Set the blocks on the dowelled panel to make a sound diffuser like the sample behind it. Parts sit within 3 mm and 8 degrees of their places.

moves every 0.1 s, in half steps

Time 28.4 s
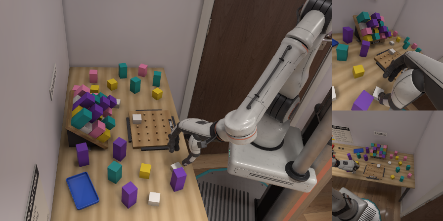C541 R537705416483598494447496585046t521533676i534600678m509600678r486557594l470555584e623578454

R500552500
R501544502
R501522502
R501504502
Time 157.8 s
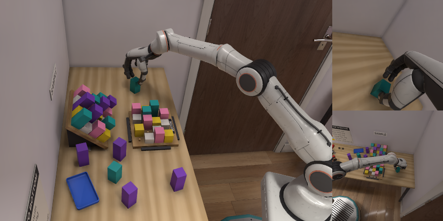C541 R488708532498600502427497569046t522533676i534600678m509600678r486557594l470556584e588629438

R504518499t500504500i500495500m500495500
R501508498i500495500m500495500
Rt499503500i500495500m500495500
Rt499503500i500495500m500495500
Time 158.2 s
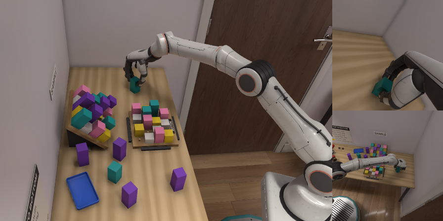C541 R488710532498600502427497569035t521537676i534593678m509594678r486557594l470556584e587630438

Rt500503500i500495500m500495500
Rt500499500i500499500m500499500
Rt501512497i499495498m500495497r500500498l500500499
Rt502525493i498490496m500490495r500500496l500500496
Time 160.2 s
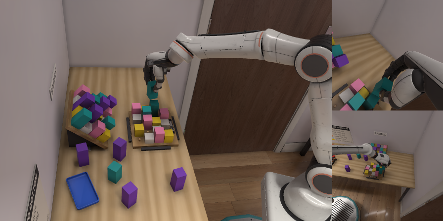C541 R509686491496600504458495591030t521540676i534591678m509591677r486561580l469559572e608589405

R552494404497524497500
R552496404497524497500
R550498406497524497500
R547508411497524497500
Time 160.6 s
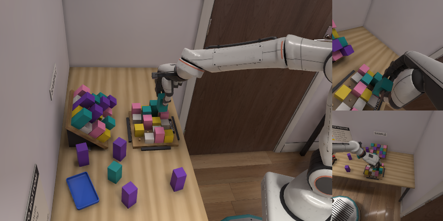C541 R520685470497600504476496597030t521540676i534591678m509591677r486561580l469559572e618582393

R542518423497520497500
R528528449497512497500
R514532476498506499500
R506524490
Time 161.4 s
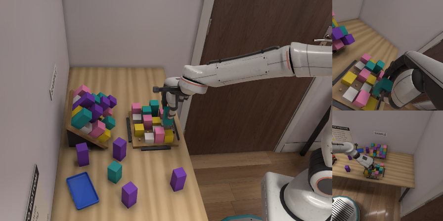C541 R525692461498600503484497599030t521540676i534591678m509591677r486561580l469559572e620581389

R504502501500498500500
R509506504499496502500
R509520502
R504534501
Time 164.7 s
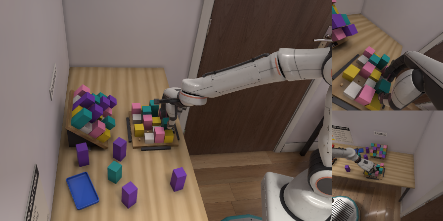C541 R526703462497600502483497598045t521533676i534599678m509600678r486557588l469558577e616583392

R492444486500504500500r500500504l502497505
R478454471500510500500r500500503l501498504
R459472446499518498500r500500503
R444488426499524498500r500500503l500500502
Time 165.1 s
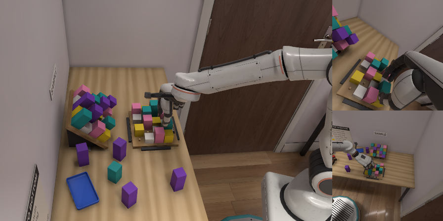C541 R519694453497600503493497600046t521533676i534600678m509600678r486558592l470554582e616582389

R435498418501526498500l500501502
R435504416499528498500r500499502
R434508414498528499500l500501502
R434508414500528500500
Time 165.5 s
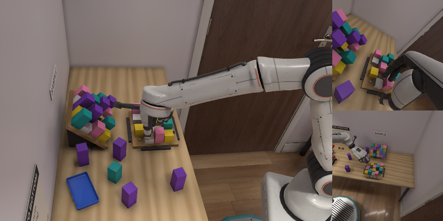C541 R505695435499600504514496599046t521533676i534600678m509600678r486557594l470555584e601588386

R434508414500528500500
R435508416498526499500
R433510416498526499500
R436512420498526501500
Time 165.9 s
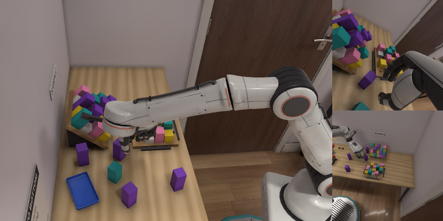C541 R491697416501600504535496594046t521533676i534600678m509600678r486557594l470556585e584600380

R438514421498526501500
R449518432498522501500
R466524455498514501500
R481522476498508501500
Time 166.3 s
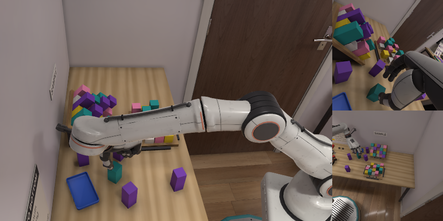C541 R481701403502600504548496588046t521533676i534600678m509600678r486557594l470556585e570615375

hold
hold
hold
hold
hold
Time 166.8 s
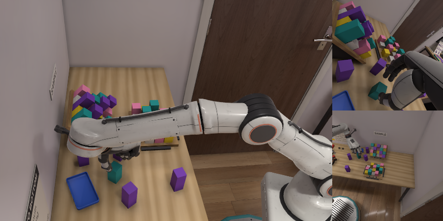C541 R480702403502600503548496588046t521533676i534600678m509600678r486557594l470556585e569617375

hold
R501498502
hold
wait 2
R506516498
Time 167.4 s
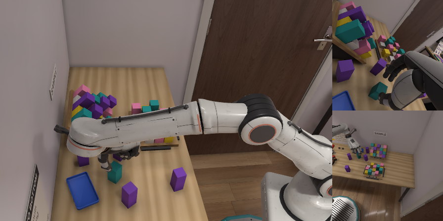C541 R480702403502600503548496588046t521533676i534600678m509600678r486557594l470556585e569617375

R508534498
R504538499
R502530499t500502500i500498500m500498500
R502518501t500504500i500496500m500495500
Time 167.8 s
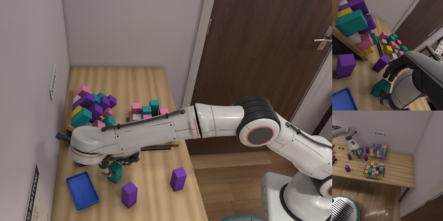C541 R481709402502600503548496587045t521533676i533599678m509599678r486557594l470556585e568619375

R502510501i500496500
R502502501t500503500i500496500m500495500
Rt500503500i500496500m500495500
Rt500503500i500496500m500495500
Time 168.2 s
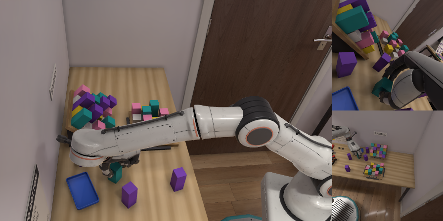C541 R481711403502600503548496588035t521537676i534594678m509593678r486557594l470556585e567619375

Rt500499500i500496500m499500500
Ri500499500m500501500
Rt501512498i499496499m500494498r500501498l501500498
Rt502526493i499491497m500488495r500500496l501500496
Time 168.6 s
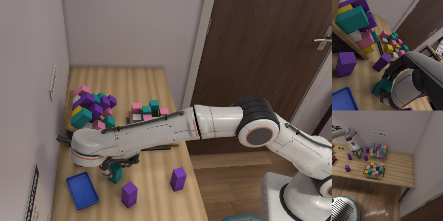C541 R481711403502600503548496588033t521537676i533592678m509592678r486557594l470556584e567619375

R502496501t503534489i498485495m499484493r500500496
R503490503r500500496l501501496
R508472506498498501500i498484495m499484494r500500496l501501496
R516458512500494500500r500500496
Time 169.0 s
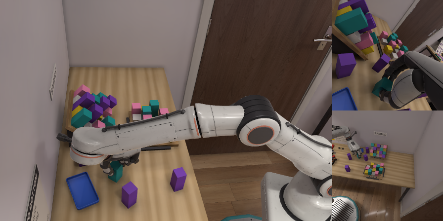C541 R481708403502600503548497588030t522540676i533591678m509591677r486557588l470557579e569618375

R537450530501482502500r499501496l500501497
R556454550500472500500r499501496l500501497
R562460565500468500500
R558470572502466499500r500501496l500501497
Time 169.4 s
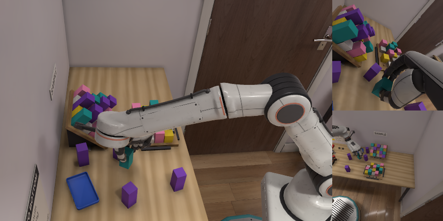C541 R491699413500600503531497595030t522540676i534591678m509591678r486557583l470558575e583601379

R547474579502464499500
R538476583502464499500
R526478586502464499500r500502499l500501499
R519480590502464499500
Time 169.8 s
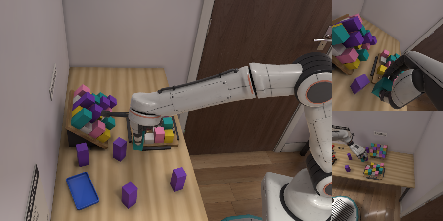C541 R499694430500600503503497600030t521540676i534591678m509591678r486559580l469559573e598590384

R508486587502468499500
R501496576502474501500r499502499
R499508552502482501500
R499514527502490501500
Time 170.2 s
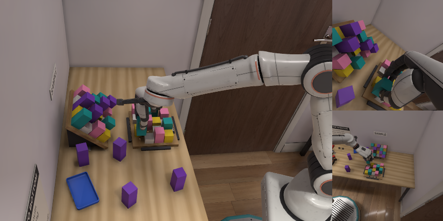C541 R500694446499600503483497598030t521540676i534591678m509591678r486561579l469560572e602588389

R498510509
hold
hold
hold
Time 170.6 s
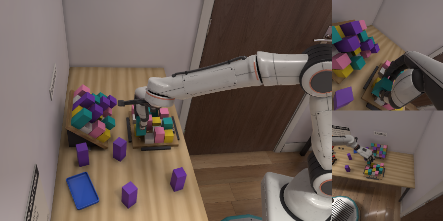C541 R500695447499600504481496598030t521540676i534591678m509591678r486561579l469560572e602588390

hold
R499500498
R498504494501502502500
R499506496
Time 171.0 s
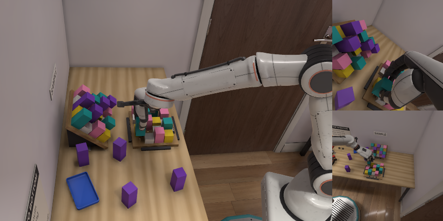C541 R499696447498600505482495598030t521540676i534591678m509591678r486561579l469560572e602588390

R501510498
R502520499
R502528499
R502532501
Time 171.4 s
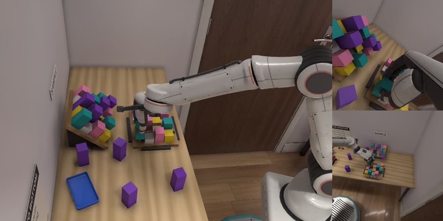C541 R499701447498600505482495598030t521540676i534591678m509591678r486561579l469560572e600589390

R505528503t502524493i498488496m499488495
R504524501t500508498i499496499m500496499
R504520499t500499500i500501500m500501500
R504518499
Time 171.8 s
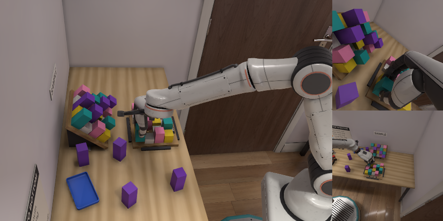C541 R499706447498600505482495598033t521538676i533593678m509592678r486561579l469560572e598591391

hold
hold
Rm500499500
Rt500502500i500499500
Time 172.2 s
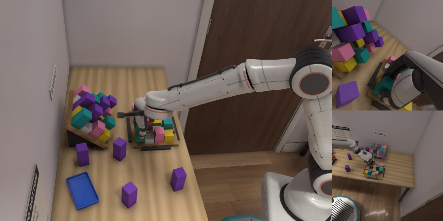C541 R499707447498600505482495598034t521538676i534593678m509593678r486561579l469560572e597591391

Ri500500501r500496514l501496512
Rt500505499i500498499m500498499r500496513l501496511
R501498498t501509499i499496499m500496499r500499506l501498505
Rt501508499r500500496l501501496
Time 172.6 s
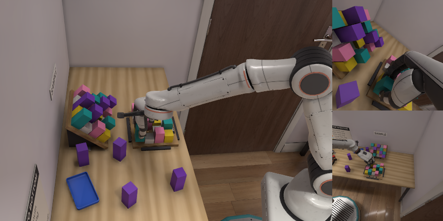C541 R499707447498600505482495598032t521539677i533593678m509592678r486558590l470556581e597591391

Rr500500496l501501496
Rt500505499i500497499m500497499r500501496l501501497
Rt500503499i500498499m500498499r500501496l500501497
Rt501510498i500495499m500495498r500501498l500501498
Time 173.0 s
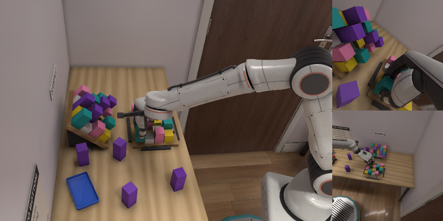C541 R499707447498600505482495598033t521538677i533593678m509592678r486558584l470558576e597591391

Rt502522494i499490497m499490496r500501499
Rt503533489i498484496m499485494r500502498l500500499
Ri498484495r500501497l500501498
R502488501t503532489i498483495m499484494r500501497l500501497
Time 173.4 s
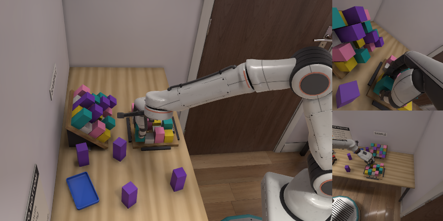C541 R499707447498600505482495598030t521541676i534592678m509592677r486560582l469558575e597591391

R502470501r499501497
R502458499r499502498
R502458499
R502470499
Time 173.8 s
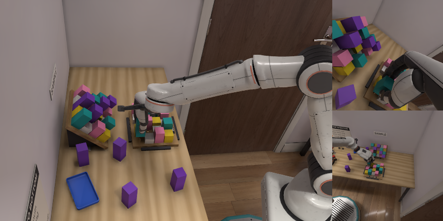C541 R499699447498600505482495598030t521541676i534592678m508592678r485561580l469559573e600589390

R502484499
hold
hold
hold
R505484495
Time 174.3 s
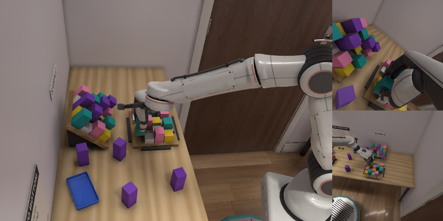C541 R499698447498600505482495598030t521541676i534592678m508592678r485561580l469559573e601589390

R507474486
R514482465
R521502447498502499500
R528520431
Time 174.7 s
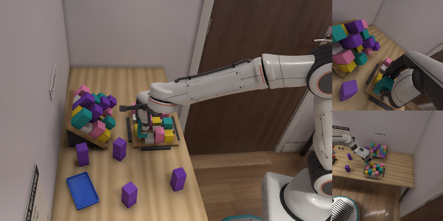C541 R502696440498600504483496598030t521541676i534592678m508592678r485561580l469559573e605586387

R529532420498504499500
R531542420499504496500
R528544425499502496500
R525546436497502497500
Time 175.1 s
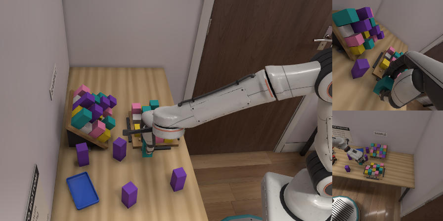C541 R508704422500600504485496599030t521541676i534592678m508592678r485561580l469559573e605586382

R517544454
R510540477
R504532493
R502516499
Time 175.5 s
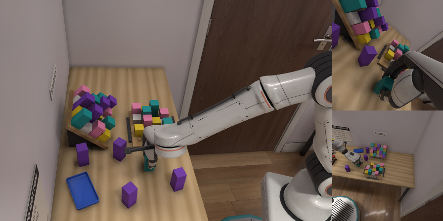C541 R510713416500600503486497599030t521541676i534592678m508592678r485561580l469559573e602587380

R502504501
hold
hold
Rt501516496i499491498m500492497
Rt499500500i500499500m500499500
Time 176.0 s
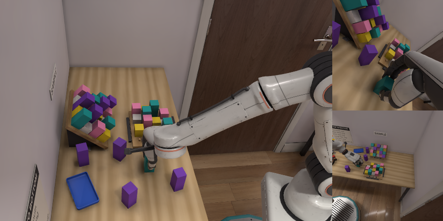C541 R510714416500600503485497599031t521540676i534592678m508592678r485561580l469559573e602587380

Rt500499500i500501500m500501500
Rt500499500i500502500m500502500
Rt500499500i500502500m500502500
Rt500498500i500503500m500502500
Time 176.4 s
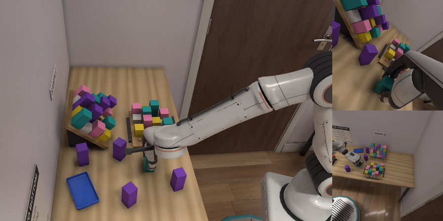C541 R510714416501600503485497599036t521538677i534595678m508594678r485561580l469559573e602588380

Rt500497500i500503500m500503500
Ri500502500r500499502l500499502
Rr500500505l501498505
Rr500497508
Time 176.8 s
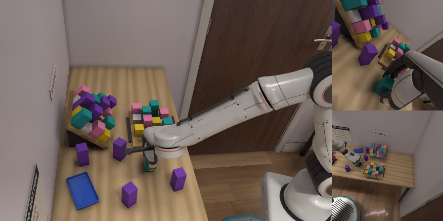C541 R510714416501600503485497599041t521535677i534597678m508597678r486560584l469557577e602588380

R502486499t500498500i499503500m500503500r500499504l502497505
R502466499r500496506l501497504
R502444501r500498505l501498504
R502430501i500501500
